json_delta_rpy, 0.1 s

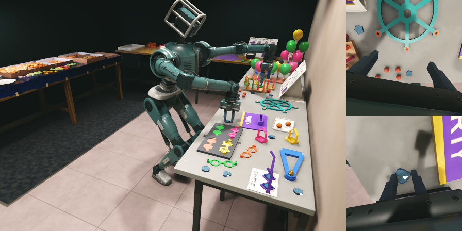R 474 -97 725, 0 0 -100, 97 25 0, 32. L 501 360 883, 0 0 -100, 0 -100 0, 110. Base. Camera 1036 -1296 1349, -58 70 -42, 77 64 1

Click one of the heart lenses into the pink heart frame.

{"right": {"grip": 0.00}}
